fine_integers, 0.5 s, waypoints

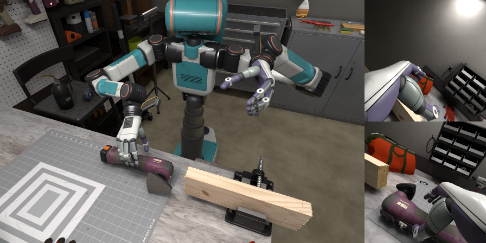R 628 -1 76, 21 34 -92, 97 8 25, 70, tips 15 5 122, 21 90 123, 4 90 123, -13 91 120, -27 91 104. L 566 271 347, 73 -63 -28, -65 -76 0, 80, tips 15 0 122, 21 -94 121, 4 -95 123, -13 -96 119, -28 -95 102. Camera 1033 293 634, -72 -26 -64, -35 94 1
62823,-111,7583,-19934,-22542,-6099,7034,1500,476,12199,2125,9025,12258,386,8995,12306,-1284,9052,11989,-2745,9077,10361,56623,27066,34735,20884,-7734,15622,7959,1489,-27,12239,2101,-9449,12144,409,-9524,12310,-1257,-9557,11945,-2809,-9500,10186

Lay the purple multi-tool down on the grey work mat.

60238,-200,15114,-19928,-22558,-6076,7066,1506,468,12198,2127,9050,12258,392,9020,12311,-1279,9019,11986,-2751,9085,10403,56672,26957,34688,20867,-7756,15607,7966,1553,16,12264,2107,-9521,12200,399,-9595,12285,-1259,-9545,11946,-2793,-9455,10208
